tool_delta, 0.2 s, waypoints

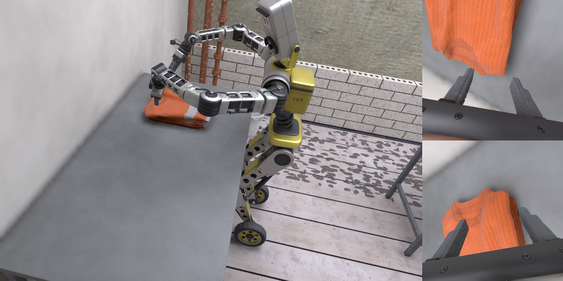R -146 807 1587, -47 84 -27, 21 40 89, 83. L -176 797 1270, -9 89 44, -18 42 -89, 60. Base. Camera 1778, 6 63 77, 99 -10 0

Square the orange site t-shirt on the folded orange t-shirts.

R486482483487494493507 L500500500 B500500500
